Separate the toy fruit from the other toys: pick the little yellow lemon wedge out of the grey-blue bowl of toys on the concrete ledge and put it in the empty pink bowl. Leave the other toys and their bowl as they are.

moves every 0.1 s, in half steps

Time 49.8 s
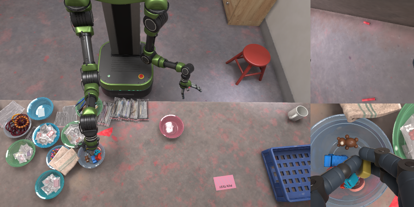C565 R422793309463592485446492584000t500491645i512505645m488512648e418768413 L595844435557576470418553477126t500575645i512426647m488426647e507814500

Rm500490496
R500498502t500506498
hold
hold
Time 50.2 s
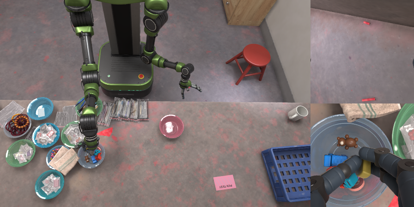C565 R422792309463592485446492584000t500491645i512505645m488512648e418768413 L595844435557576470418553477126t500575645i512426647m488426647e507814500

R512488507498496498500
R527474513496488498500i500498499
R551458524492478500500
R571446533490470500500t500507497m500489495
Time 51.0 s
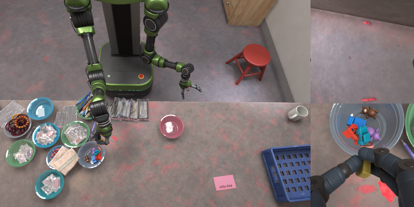C565 R444780319471589465423500563000t500491645i512504644m488512647e425776419 L595844435557576470418553477126t500575645i512426647m488426647e507814500

R625474562484454497500
R625482562486452497500
R625488562486452499500
R625492562486452499500
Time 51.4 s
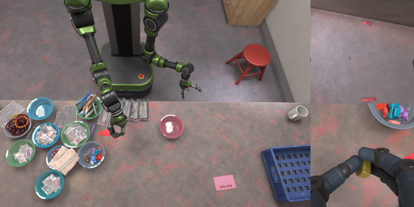C565 R465777329484586451409505540000t500491645i512504644m488512647e431781426 L595844435557576470418553477126t500575645i512426647m488426647e507814500

R625496562484454497500
R625500562484454497500
R625504560484452497500
R623508560484452499500
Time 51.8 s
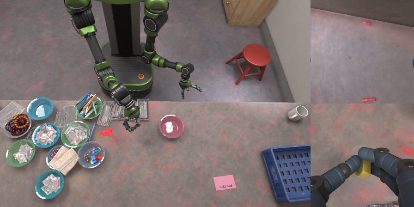C565 R487777338499581441401509514000t500491645i512504644m488512647e436786433 L595844435557576470418552477126t500575645i512426647m488426647e507814500

R623512558484452497500
R621518560484452497500
R621520558484452497500
R621522558484452497500
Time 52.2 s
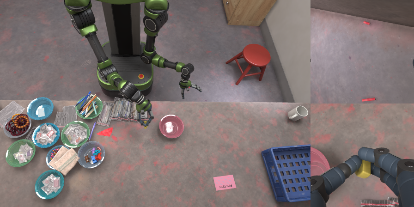C565 R507780348516575436401509486000t500491645i512504644m488512647e440789439 L595844435557576470418553477126t500575645i512426647m488426647e507814500

R621522558486452497500
R619522558486454497500
R614520555486456499500
R604516551486460497500
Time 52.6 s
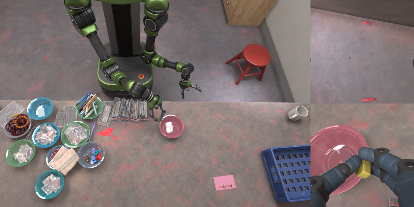C565 R527784357533570436408508460000t500491645i512504644m488512647e444789443 L595844435557576470418552477126t500575645i512426647m488426647e507814500

R586512542488464497500
R569510533490472498500
R547508522494480500500
hold
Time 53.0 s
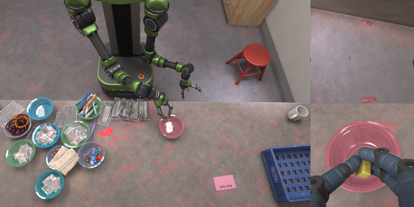C565 R539786362543566439416506447000t500491645i512504644m488512647e448788444 L595844435557576470418552477126t500575645i512426647m488426647e507814500

hold
hold
hold
R506510494500498498500
R515526485498496498500
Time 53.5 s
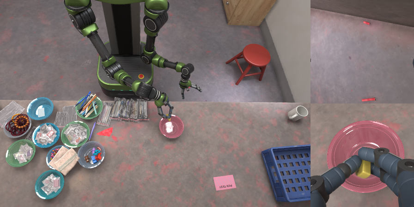C565 R540786362544566439416506445000t500491645i512504644m488512647e448788444 L595844435557576470418552477126t500575645i512426647m488426647e507814500

R523544475498494500500
R530556467496492500500
R534564466496490500500t500506498i500499500m500488495
R534570464498490498500
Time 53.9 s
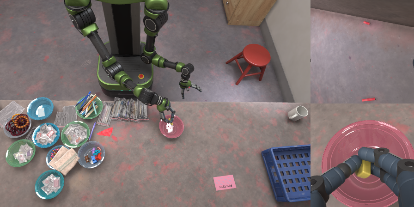C565 R545795357547565440419505442000t500491645i512504644m488512647e449785442 L595844435557576470418552477126t500575645i512426647m488426647e507814500

R530566467498492498500
R523560473498494500500
R519550481498496500500
R513540487
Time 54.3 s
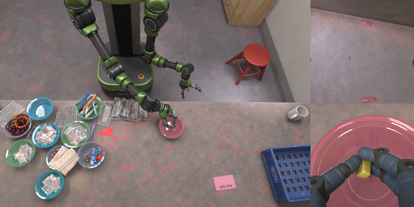C565 R549805352549565442421505439000t500491645i512504645m488512647e451781438 L595844435557576470418552477126t500575645i512426647m488426647e507814500

R508528490
R504516494
R502508498
hold
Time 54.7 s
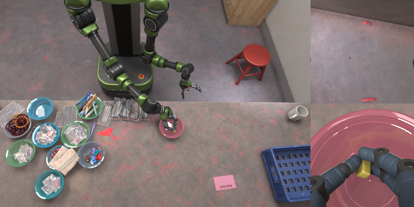C565 R551809351550564442422504438000t500491645i512504645m488512647e452780437 L595844435557576470418552477126t500575645i512426647m488426647e507814500

hold
hold
Rt500505498m500491496
Rt500502499i500499500m500497499
Rt500499500i500501500m500501500
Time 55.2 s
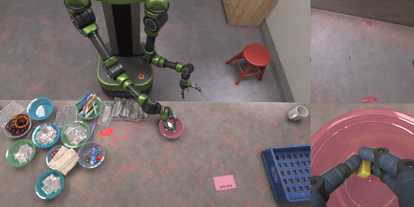C565 R551809351550564442422505438000t500491645i512504645m488512647e452780437 L595844435557576470418552477126t500575645i512426647m488426647e507814500

Rt500498500i500503500m500502500
Rt500497500i500504500m500503500
Rt500496500i500505500m500504499
Rt500488500i500514501m500510499
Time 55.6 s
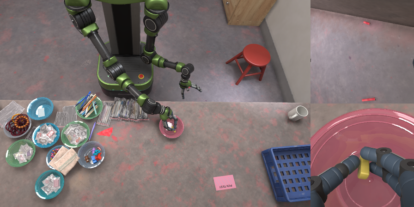C565 R551809351550564442422505438006t500488645i512507645m488515647e452780437 L595844435557576470418552477126t500575645i512426647m488426647e507814500

Rt500489500i500514501m500508499
Ri500512502m500505500
hold
hold
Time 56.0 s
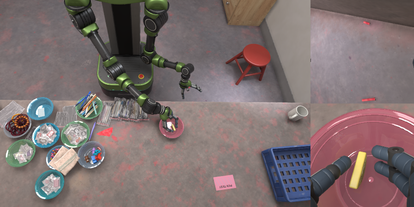C565 R551809351550564442422505438027t500477645i512521646m488523647e452780437 L595844435557576470418552477126t500575645i512426647m488426647e507814500

R498492504
R496486506i500501500
R492472510
R487460513
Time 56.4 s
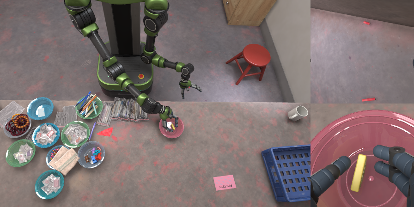C565 R550808352550564442421505438028t500477645i512522647m488523647e452780438 L595844435557576470418552477126t500575645i512426647m488426647e507814500

R483444517
R479432519500502500500t500496500i500504500m500504500
R471426515500506500500t500494500i500506500m500505500
R465426510500510500500
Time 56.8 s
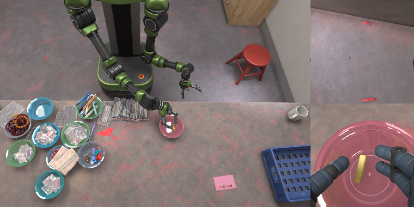C565 R547798354549564441421505439034t500474645i512525647m488525647e450783439 L595844435557576470418552477126t500575645i512426647m488426647e507814500

R462436504500514500500
R466446502500514500500
R476466501
hold
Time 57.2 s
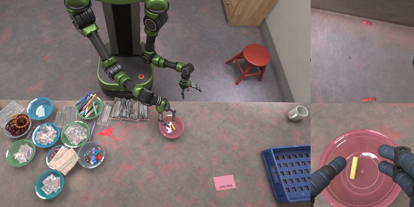C565 R542789355545564438417505445039t500471645i512528647m488528647e449785440 L595844435557576470418552477126t500575645i512426647m488426647e507814500

R494494500
hold
hold
hold
R478494493500504500500t500499500i500501500m500501500
